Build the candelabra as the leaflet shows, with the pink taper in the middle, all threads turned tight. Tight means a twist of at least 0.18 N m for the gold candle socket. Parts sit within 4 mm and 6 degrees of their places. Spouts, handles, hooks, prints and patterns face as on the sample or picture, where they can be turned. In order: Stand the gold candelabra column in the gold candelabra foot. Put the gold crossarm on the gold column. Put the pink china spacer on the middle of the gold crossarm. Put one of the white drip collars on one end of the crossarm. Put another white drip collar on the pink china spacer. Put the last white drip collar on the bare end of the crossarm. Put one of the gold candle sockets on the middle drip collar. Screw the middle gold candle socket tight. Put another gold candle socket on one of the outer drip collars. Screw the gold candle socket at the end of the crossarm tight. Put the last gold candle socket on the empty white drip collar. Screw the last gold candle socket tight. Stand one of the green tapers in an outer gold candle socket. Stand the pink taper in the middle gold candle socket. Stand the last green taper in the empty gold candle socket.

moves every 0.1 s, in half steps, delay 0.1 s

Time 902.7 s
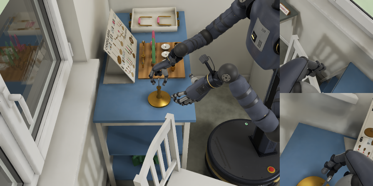C545 R509797561494595471404503529038t515520624i524574625m506573626r490540566l479539559e579781631 L531735487461555574564458565096t515512623i521394624m504394625r487393622l472396602e619754440

R473424537512502489500
R458462562514502491500
R447502581512500492500
R443524588511500491500
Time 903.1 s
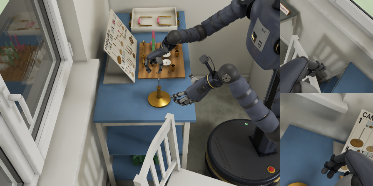C545 R502785571501598480405507531038t515521624i524574625m506573626r490540566l479539559e569772631 L531735486461554574564458565096t515512623i521394624m504394625r487393622l472396602e619754440

R445526590509500492500
R449528591511500494500
R455528593511502494500e497480540
R463528596511502494500e500480543
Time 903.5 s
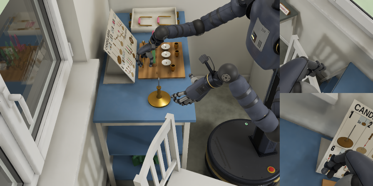C545 R490791591507599488406511531038t515521624i524574625m506573626r490540566l479539559e568768639 L531735487461555574564458565096t515512623i521394624m504394625r487393622l472396602e619754440

R472528598511500494500
R481528600509500492500
R489528603509502492500
R498528602511502494500
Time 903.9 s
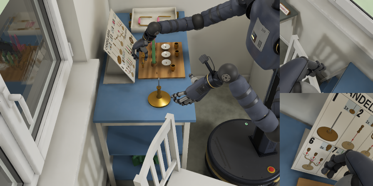C545 R485797613513599495407514533038t515521624i524574625m506573626r490540566l479539559e569764648 L531735487461555574564458565096t515512623i521394624m504394625r487393622l472396602e619754440

R503528602511500494500
R505528603511500494500
R506530602509500492500
R505536585509500492500
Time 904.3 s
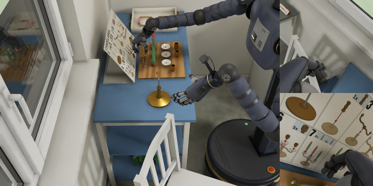C545 R485803633517598502407516534038t515521624i524574625m506573626r490540566l479539559e573763657 L531735487461554574564458565096t515512623i521394624m504394625r487393622l472396602e619754440

R505544563510502495500
R502546534507502495500
R501540511504500498500
R499522499
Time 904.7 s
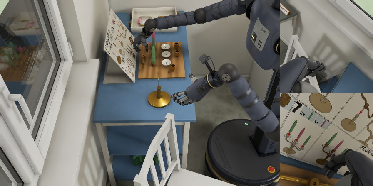C545 R486812648522597507409518536038t515521624i524574625m506573626r490540566l479539559e575763660 L531735487461555574564458565096t515512623i521394624m504394625r487393622l472396602e619754440

hold
hold
R501500499
R501502499
R500518500
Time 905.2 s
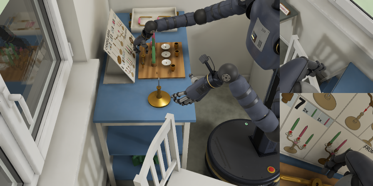C545 R486815647522597508408517536038t515521624i524574625m506573626r490540566l479539559e575764659 L531735487461555574564458565096t515512623i521394624m504394625r487393622l472396602e619754440

R500532500
R503538500
R501534501t500504500i500497500m500495500
R501522501t500505500i500496500
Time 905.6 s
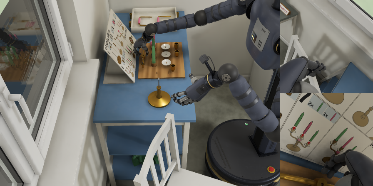C545 R486821647522597508408518536038t515521624i524574625m506573626r490540566l479539559e576765658 L531735487461555574564458565096t515512623i521394624m504394625r487393622l472396602e619754440

R500508500t500505500m500494500
Rt500504500i500496500m500494500
Rt500504500i500496500m500494500
Rt500504500i500496500m500494500
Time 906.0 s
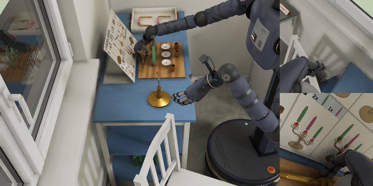C545 R486823648522597508408517536027t515526624i524569625m506566626r490540566l479539559e576766657 L531735487461555574564458565096t515512623i521394624m504394625r487393622l472396602e619754440

Rt500499500i500496500m500500499
R500500500i500496500
Ri500496500
Ri500496500
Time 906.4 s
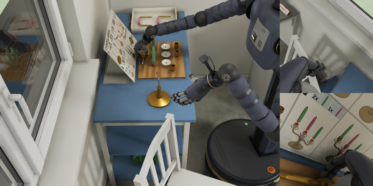C545 R486823648522597508408517536024t515526625i524564625m506565625r490540566l479539559e576766657 L531735487461555574564458565096t515512623i521394624m504394625r487393622l472396602e619754440

Rt500505499i500499500m500499500
Rt501509498i499498499m500497499r500500498l500501498
Rt501509498r500500497l501500497
R500496500i499497499m500496499l501501497
R500480500t501509498i499495499r500500497l501501498e498488511
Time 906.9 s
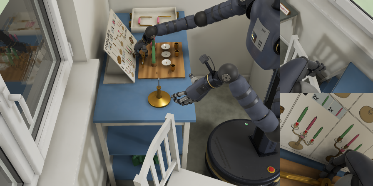C545 R486823647522597508408517536021t515528624i523563625m506564625r490540564l479539557e576766657 L531735487461555574564458565096t515512623i521394624m504394625r487393622l472396602e619754440

R498462496t501511497i499494498m500495498r500500497l500500498
R497450470t500511497i499493498m499493497l500500498
R496448441t501513497i499492498m499492497r500500497l500500498
R494454417t501514497i499492498l500501498
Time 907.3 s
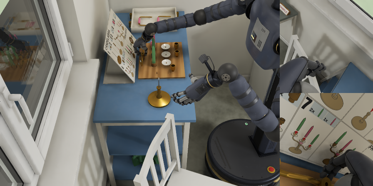C545 R486816643522597508408517536019t515529624i523563625m506564625r490540560l479540555e575764658 L531735487461555574564458565096t515512623i521394624m504394625r487393622l472396602e619754440

R491458407t501513497i499493498r500501497l500501498
R494462401t501514496i499492497l500501498
R495462403t501515495m500492496l500501498
R500462404r499501499
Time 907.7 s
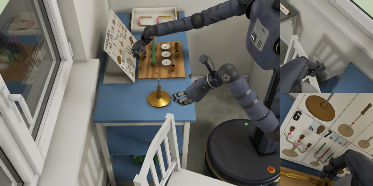C545 R485807623522597508408517536019t515529624i524562625m506564625r490541557l478541552e569764649 L531735487461555574564458565096t515512623i521394624m504394625r487393622l472396602e619754440

R505460403r499501499
R513460404t500515496m500492497
R520460405
R528462408499500499500e484492454
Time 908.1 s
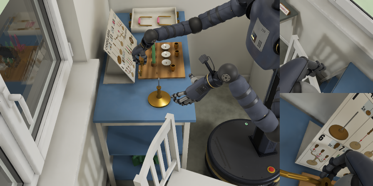C545 R486799602522597508408517536019t515529624i524562625m506564625r490542556l478542551e564763637 L531735487461555574564458565096t515512623i521394624m504394625r487393622l472396602e619754440

R534462410e486492456
R541464414
R546462415
R550462416
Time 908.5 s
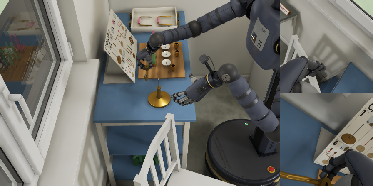C545 R493792585522597508408518536019t514529624i524562625m506564625r490542556l478542551e561762627 L531735487461555574564458565096t515512623i521394624m504394625r487393622l472396602e619754440

R552464418e490488457
R549466423e482474468
R543470434e480470474
R530488454e488480481
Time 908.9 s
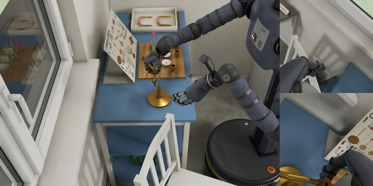C545 R505784565522597508408517536019t514529624i524562625m506564625r490542556l478542551e559760618 L531735487461555574564458565096t515512623i521394624m504394625r487393622l472396602e619754440

R517502475e495490490
R508506491e499496499
hold
hold
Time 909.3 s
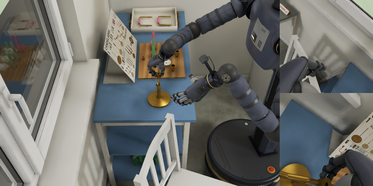C545 R508784560522597508408518536019t514529624i524562625m506564625r490542556l478542551e557757615 L531735487461555574564458565096t515512623i521394624m504394625r487393622l472396602e619754440

R500498500
hold
R501502499502500507500
R501506499504500514500e498498514
R503510500504500514500e497494519
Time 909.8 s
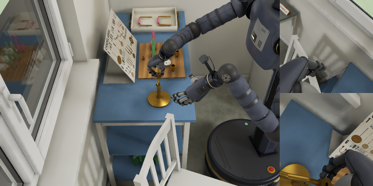C545 R508784560520598508408516536019t514529624i524562625m506564625r490542556l478542551e557757616 L531735487461555574564458565096t515512623i521394624m504394625r487393622l472396602e619754440

R501508501e498496511
R501508501500500503500
R500508500
R501506499
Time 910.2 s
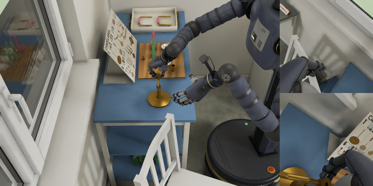C545 R508787561514599510407509536019t514529624i524562625m506564625r490542556l478542551e557757618 L531735487461555574564458565096t515512623i521394624m504394625r487393622l472396602e619754440

R501506499t502515496i499493498m499491496r500501499
R500506500
R500504500
hold
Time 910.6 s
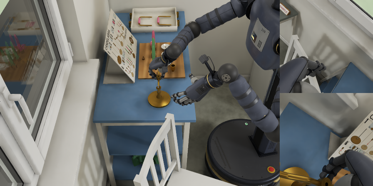C545 R508788560514599510407509536019t514529624i524562625m506564625r490542556l478542551e557758618 L531735487461555574564458565096t515512623i521394624m504394625r487393622l472396602e619754440

hold
R501500501
R501516501
R501534501
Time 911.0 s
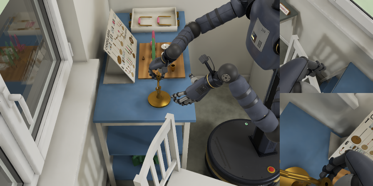C545 R508789560514599510407509536019t515529624i524562625m505564625r490543556l478542551e558758618 L531735487461555574564458565096t515512623i521394624m504394625r487393622l472396602e619754440

R500546500
R500548500
R500546500
R500538500t500511497i499495498m500493497
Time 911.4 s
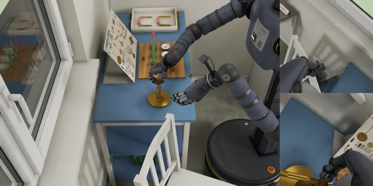C545 R508799560514599510407509536019t515529624i524562625m505564625r490543556l478542551e560762619 L531735487461555574564458565096t515512623i521394624m504394625r487393622l472396602e619754440

R501524499t500504499i500498499m500498499
R501508499t500499500i500501500m500501500
R500500500t500498500i500502500m500502500
R501500501t500497500i500504500m500503500
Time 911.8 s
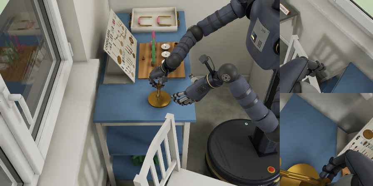C545 R508804560514599510407509536021t515528624i524563625m505565625r490543556l478542551e561764618 L531735487461555574564458565096t515512623i521394624m504394625r487393622l472396602e619754440

Rt500496500i500504500m500504500
Rt500494500i500507500m500506500r500500503l500498504
Ri500506500r500499504l500499503
Rm501503500r500498507l501498506
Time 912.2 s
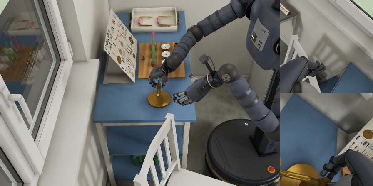C545 R508804560514599510407509536030t514524624i524568625m505569625r490543556l478541552e561764618 L531735487461555574564458565096t515512623i521394624m504394625r487393622l472396602e619754440

Rr500499504l501499504
Rr500501503l500500503e509512492
Rm500501500r500500502l500500502e524530482
Rr500500502e532540473
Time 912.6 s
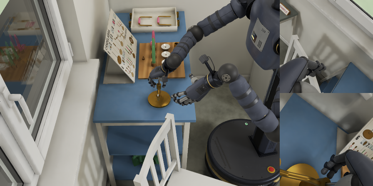C545 R508804560514599510407509536036t514521624i524572625m506572625r490541563l478539557e562765618 L531735487461555574564458565096t515512623i521394624m504394625r487393622l472396602e619754440

Re535540470
Rr500499501l501500501e533536468
Rr500499501e532530467
hold
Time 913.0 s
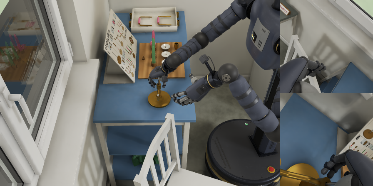C545 R508804560514599510407509536037t514521624i524572625m506573625r490541565l478539559e569773612 L531735487461555574564458565096t515512623i521394624m504394625r487393622l472396602e619754440

Rr500500501
Rr500500501
hold
hold
R500478500
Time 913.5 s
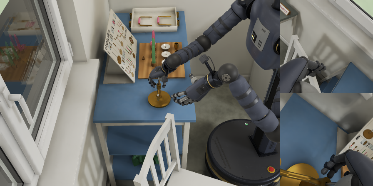C545 R508804560514599510407509536037t514521624i524572625m506573625r490540566l479539559e572775609 L531735487461555574564458565096t515512623i521394624m504394625r487393622l472396602e619754440

R500454503t501495500i500505500m500505500
R501432511497502503500t501494500i500506500m500506500
R500424527493502505500
R498440562492502506500
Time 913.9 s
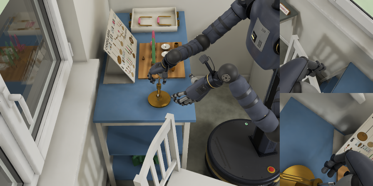C545 R508795561513599509407508537045t515517624i524576625m506577625r490540566l479539559e570773610 L531735487461554574564458565096t515512623i521394624m504394625r487393622l472396602e619754440

R496464595492502506500e501504584
R495480611492502503500e505502603
R495484611492502503500e516502600
R497484609492502506500e524502591
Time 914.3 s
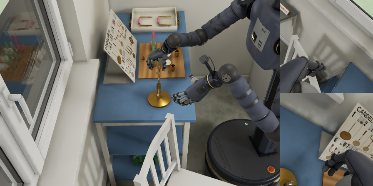C545 R508786579508600503408507538049t515515624i524578625m506579625r490540566l479539559e570773626 L531735487461554574564458565096t515512623i521394624m504394625r487393622l472396602e619754440

R497484609492504506500
R497486609493504505500
R497488609493502505500
R495490611492502506500
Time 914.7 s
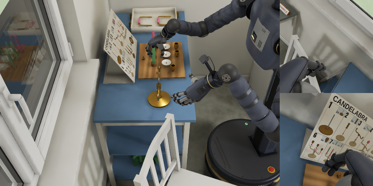C545 R507783600505600497408505539049t515515624i524578625m506579625r490540566l479539559e576774645 L531735487461554574564458565096t515512623i521394624m504394625r487393622l472396602e619754440

R495494611492502506500
R497496609493502505500
R497498609493504505500e551484569
R497502612492504506500e552482565
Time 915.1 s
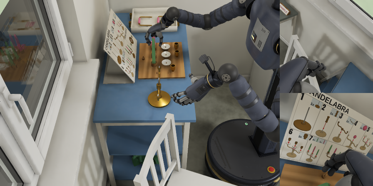C545 R505781626500600490408504540049t515515624i524578625m506579625r490540566l479539559e586773661 L531735487461554574564458565096t515512623i521394624m504394625r487393622l472396602e619754440

R497504612492502506500
R497506612492502506500
R497508609492502506500
R497510609493504505500
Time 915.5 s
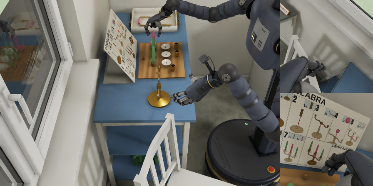C545 R504782650496599484409503542049t515515624i524578625m506579625r490540566l479539559e597769673 L531735487461555574564458565096t515512623i521394624m504394625r487393622l472396602e619754440

R497512609493504505500
R496526604492502506500
R497546594491502508500
R500574564491504508500
